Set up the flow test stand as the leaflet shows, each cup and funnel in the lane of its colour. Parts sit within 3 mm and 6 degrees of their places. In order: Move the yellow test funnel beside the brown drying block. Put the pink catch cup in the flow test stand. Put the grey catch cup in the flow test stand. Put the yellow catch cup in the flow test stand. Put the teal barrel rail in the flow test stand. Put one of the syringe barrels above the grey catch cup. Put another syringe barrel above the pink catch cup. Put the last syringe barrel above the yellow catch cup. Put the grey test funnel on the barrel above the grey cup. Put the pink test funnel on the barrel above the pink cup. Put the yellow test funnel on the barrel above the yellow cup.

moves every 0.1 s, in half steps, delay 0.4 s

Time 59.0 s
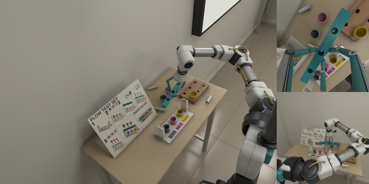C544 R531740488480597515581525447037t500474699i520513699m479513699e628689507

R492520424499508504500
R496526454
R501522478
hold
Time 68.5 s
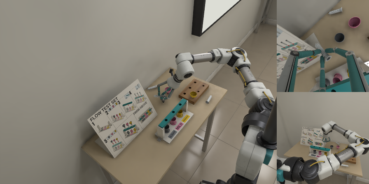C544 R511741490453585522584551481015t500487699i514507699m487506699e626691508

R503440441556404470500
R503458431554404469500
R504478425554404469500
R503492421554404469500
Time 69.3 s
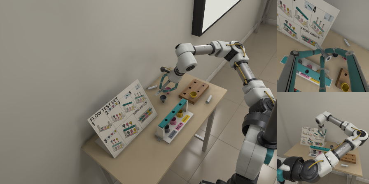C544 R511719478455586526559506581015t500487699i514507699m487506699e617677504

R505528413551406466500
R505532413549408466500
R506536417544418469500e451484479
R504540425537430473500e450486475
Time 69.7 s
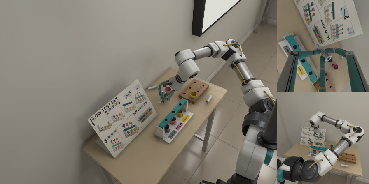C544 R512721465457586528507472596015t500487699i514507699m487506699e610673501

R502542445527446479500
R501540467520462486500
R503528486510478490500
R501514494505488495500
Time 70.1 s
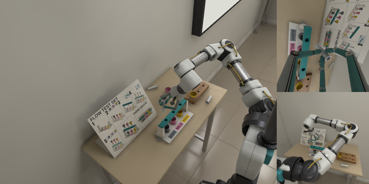C544 R513726452458586530454451574015t500487699i514507699m487506699e601670497

hold
hold
hold
R502498498504500499500
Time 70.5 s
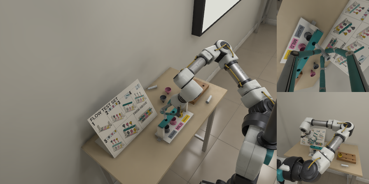C544 R513733446458586531433448553015t500487699i514507699m487506699e595669494

R504498499509498498500
R503506497511498498500
R503516497
R503522495
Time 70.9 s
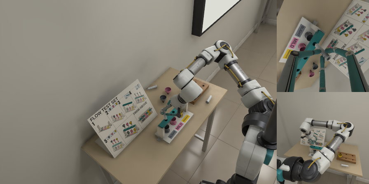C544 R513733445459586531431448551015t500487699i514507699m487506699e595669495

R505520495
R503514495
R501510494
R498508498
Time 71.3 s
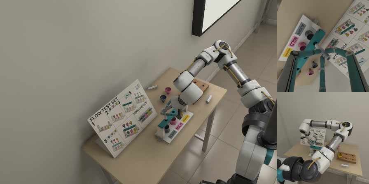C544 R514735446459585534430447548015t500487699i514507699m487506699e594669494

R498506500503500503500
R503506495511500515500
R513508487521500525500
R518512482523500528500
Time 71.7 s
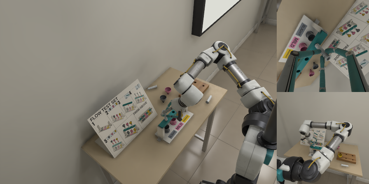C544 R514738445459584534430447548015t500487699i514507699m487506699e593670494

R518516482519500523500
R511520488
R506520493
R503516495
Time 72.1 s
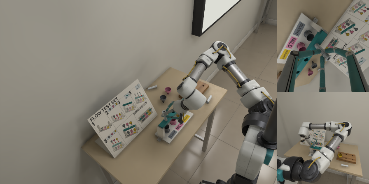C544 R514739445452578540435438544015t500487699i514507699m487506699e592669493

R501508496
hold
hold
hold
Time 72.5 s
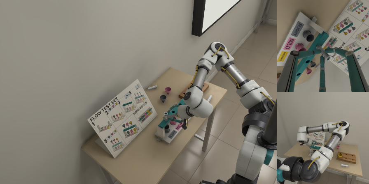C544 R516742444446572545440430540015t500487699i514507699m487506699e588669491

Rt500499500i497500499m503500499
R501500496t500494500i502503500m498503500
Rt500488500i508506500m492507500
R501498496t500487501i509506501m490507501
R501494496i508504501
R501492496m496502500
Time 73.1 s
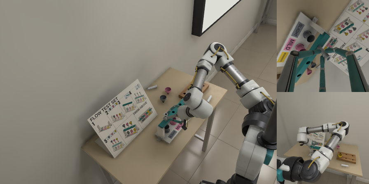C544 R516742444446572545440430540015t500487699i514507699m487506699e587669491

R503492495i501501500
R506490493
R513486487
R521476480
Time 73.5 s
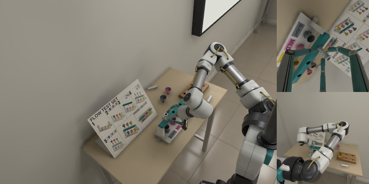C544 R516743444446572545440430540040t500473700i523513700m478513700e587669491

R530454474500502502500
R531436478495504503500
R518440518486512507500e568488527
R501460568475522513500
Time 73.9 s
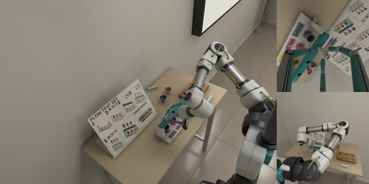C544 R517741443446572545440430540042t500473700i524514700m476514699e588669490

R486486618459532519500
R480504645447542525500
R477516659438550529500
R476520661434556530500
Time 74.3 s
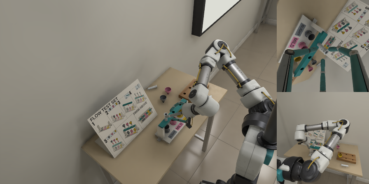C544 R521733441446572544442431543042t500473700i524514700m476514699e591664490

R474524660428562529500e638590533
R474526660424566528500
R474528660421570525500
R476528663417574522500
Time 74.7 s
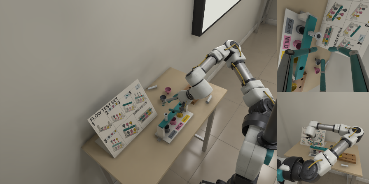C544 R518733461446576535462440571042t500473700i524514700m476514699e614677503

R476530663416576520500
R476530663414576516500
R476532661417574512500
R474532660420572509500
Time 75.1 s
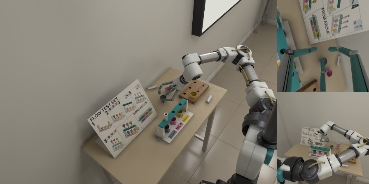C544 R514738487445580522500474597042t500473700i524514700m476514699e633690508

R475536658423568505500e454530504
R475538656428564502500
R476542651437558498500
R478548636446550496500
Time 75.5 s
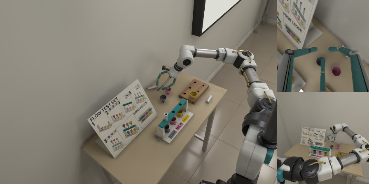C544 R509743513444583505542523588042t500473700i524514700m476514699e638698508

R482560597456540496500
R490570555468530497500
R493568521480520498500
R495554505490512500500
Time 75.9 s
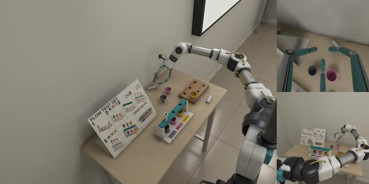C544 R505750538443581491568553551042t500473700i524514700m476514699e628703509

R496534499
hold
hold
R501498494
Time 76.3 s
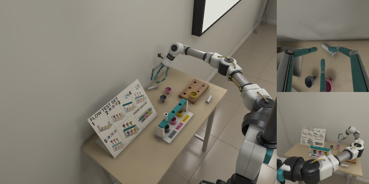C544 R502761551442580484576560524042t500473700i524514700m476514699e616709507

hold
hold
R497522493t500502499i497498499m502499499
R494544492500500498500t500507498i492495497m508496498
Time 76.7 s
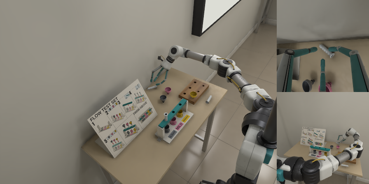C544 R502765551442580484577561521042t500473700i524514700m476514699e615711507

R490558492t500501500i498499500m501499500
R489554493t500505499i494497499m506497499
R494540492t500498501i503502501m497501501
R497528495m498501501
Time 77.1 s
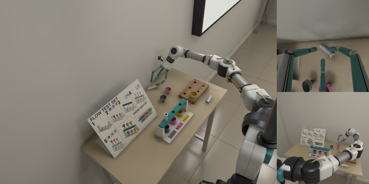C544 R502766551442580484577561521041t500473699i523514700m477514699e616711507

R499514496
Ri502501501
hold
hold
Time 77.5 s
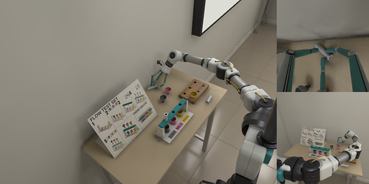C544 R500775550442580484577560521029t500478698i517510698m482511698e613715507

Rt500505500i497498500m504498500
Rt500511500i492496500m509495500
Rt500507500i494497500m506497500
Rt500503499i495498499m505498499
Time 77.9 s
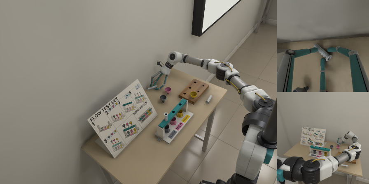C544 R500777550442580484577560521036t500475699i521512699m479512699e613716506

hold
Rt500505499i495497499m504498499
R501494496
R501490496
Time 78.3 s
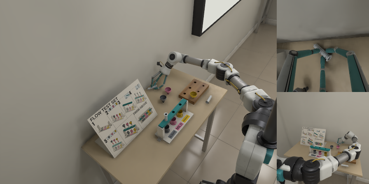C544 R500777550442580484577560521021t500483700i515509699m486508699e613716506

R501484496
R501480496t500502499i495497498m504498499
R502468490502500500500
R506456483
